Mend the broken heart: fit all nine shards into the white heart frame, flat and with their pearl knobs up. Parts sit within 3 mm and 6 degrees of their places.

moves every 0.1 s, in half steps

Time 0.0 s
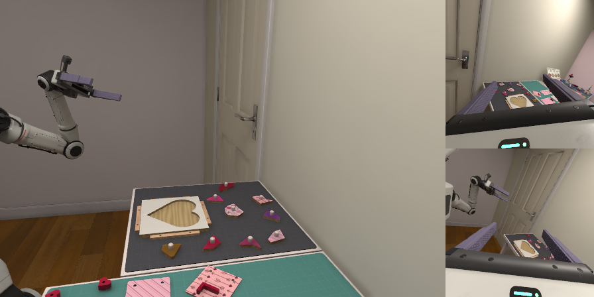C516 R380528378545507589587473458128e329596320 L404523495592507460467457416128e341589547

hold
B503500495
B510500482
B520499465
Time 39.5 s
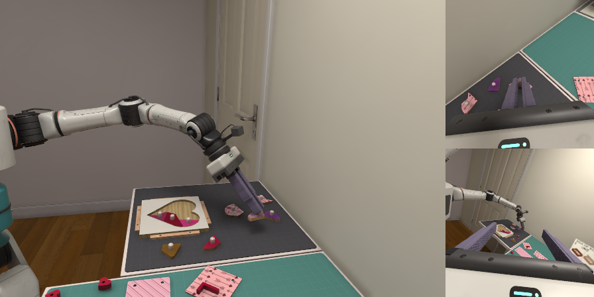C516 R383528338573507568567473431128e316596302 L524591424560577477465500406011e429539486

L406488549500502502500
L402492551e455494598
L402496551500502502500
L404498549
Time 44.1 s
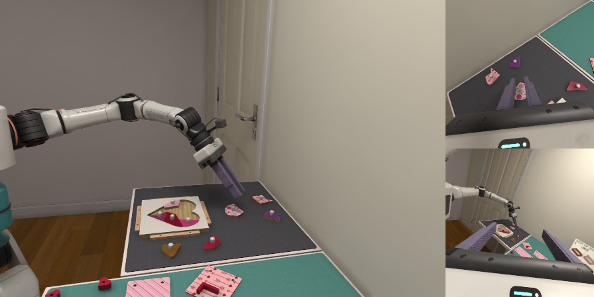C516 R383528338574507567566473430128e316596302 L518592447559578482471500404023e420539507

L584516490
L564526491500496498500
L538522496
L516510499
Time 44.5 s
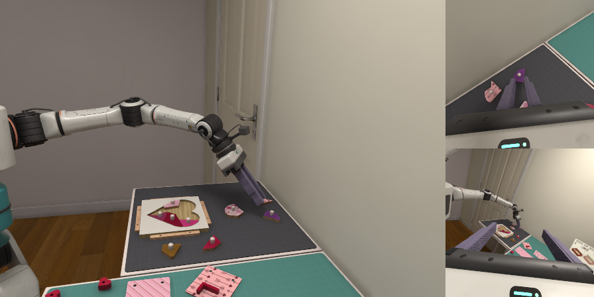C516 R384528338574507567566473430128e316596302 L532596445560579484474499403023e426541493

hold
hold
hold
hold
hold
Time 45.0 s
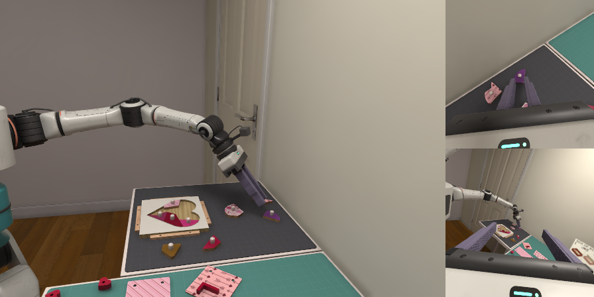C516 R383528338573507567566473430128e316596302 L532597445560578484474500403023e426541493

L498500502
hold
hold
hold
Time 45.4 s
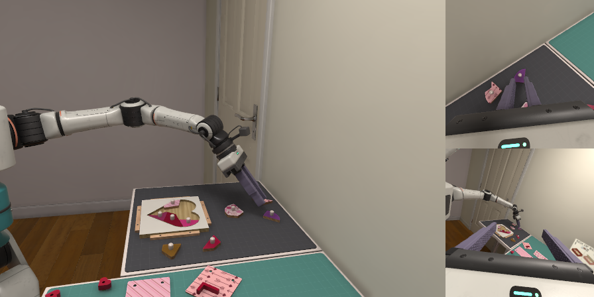C516 R383528338573507567566473430128e316596302 L532597445560578484474500403023e426541494

L520508495
L537516488
L539526486500502498500
L532528490
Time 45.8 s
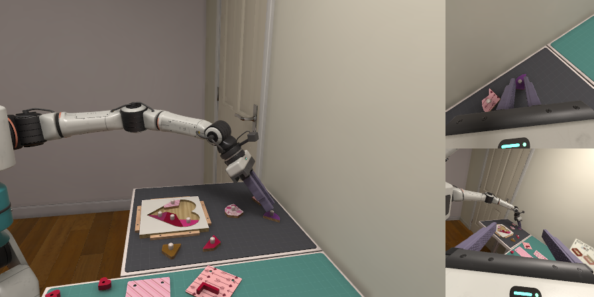C516 R383528338574507567566473430128e316596302 L539601443560578483473500404023e429544486

L520522495
L510514495
L504506500
hold
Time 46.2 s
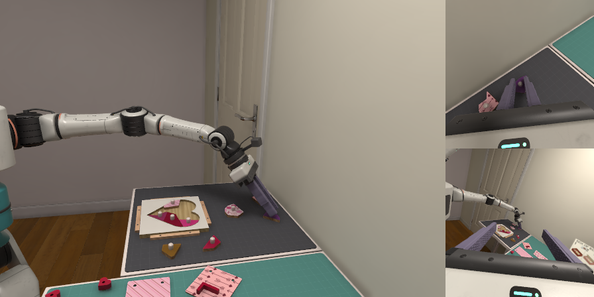C516 R383528338573507567566473430128e316596302 L541603443561578483473500404023e430546482

hold
L500500500500500500476
hold
hold
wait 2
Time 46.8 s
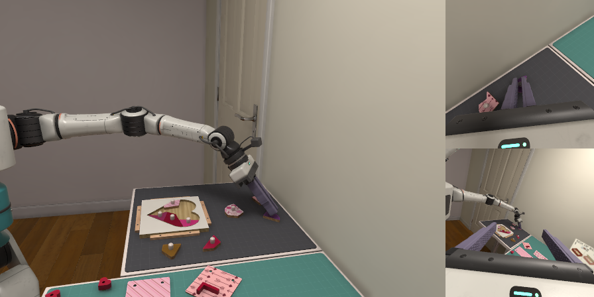C516 R383528338573507567566473430128e316596302 L541603443561578483473500404011e430546482

hold
L500498500
L498484500500496500500
L494468502500494500500
L476456507500488500500
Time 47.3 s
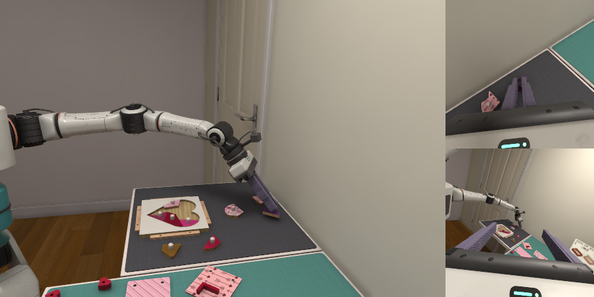C516 R383528338573507567566473430128e316596302 L540599443561578485477500403011e430544483

L457454512500484500500
L431458518500480500500e473458567
L411468521500480502500e466462574
L401482523500480502500
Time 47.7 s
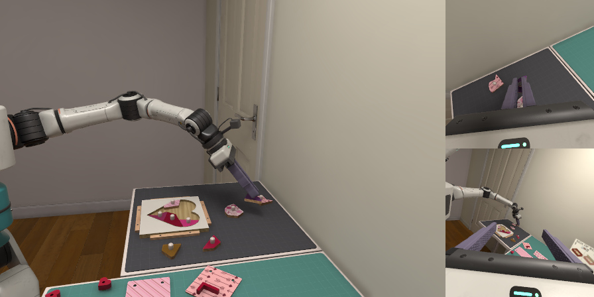C516 R383528338573507568567473431128e316596302 L524590447564577494491500400011e424536497

L401492525500480502500
L401496525500478502500
L401498525500478502500
L401500523500480502500
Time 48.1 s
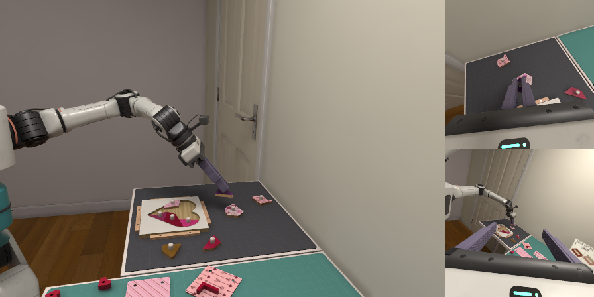C516 R383528338573507568567473431128e316596302 L502589452564577504506499400011e417536510

L401504523500480504500e476504533
L401506525500478504500e479500525
L405510523500478502500
L425522520502480502500
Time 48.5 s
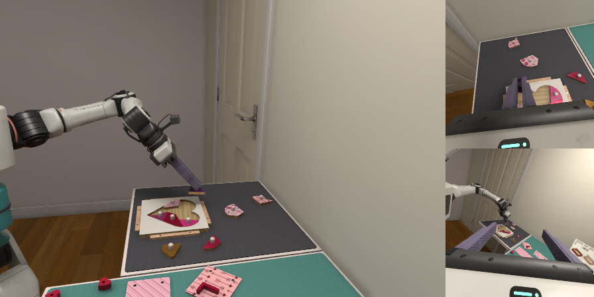C516 R383528338573507568567473431128e316596302 L481591457563577513522499402011e412538517

L447532515502482502500
L470540508500486504500
L486540503500492502500
L496524502
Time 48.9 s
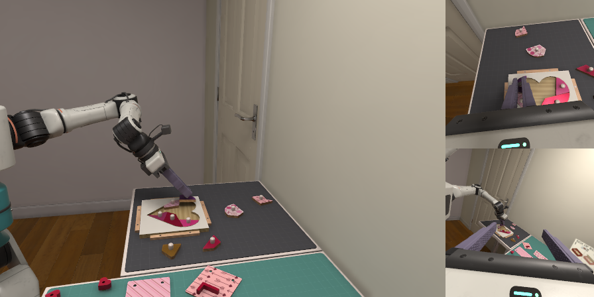C516 R383528338573507567566473430128e316596302 L476599458560578519530500405011e412539517

L498508500
hold
hold
L502504500
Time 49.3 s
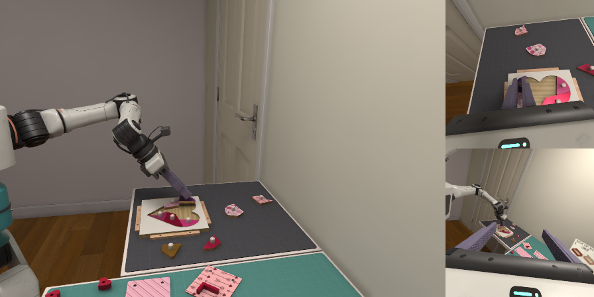C516 R383528338573507567566473430128e316596302 L475599458560578519530500405011e412540517

L502508500500500502500
L500512500
L498512500
L498512500
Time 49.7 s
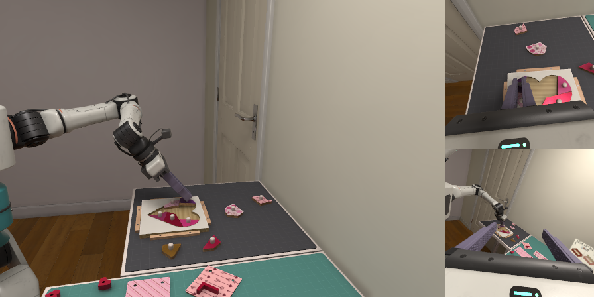C516 R383528338573507567566473430128e316596302 L475601458560578519530500405011e413540517

L498514502500498500500
hold
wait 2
L500502500500500500512
hold
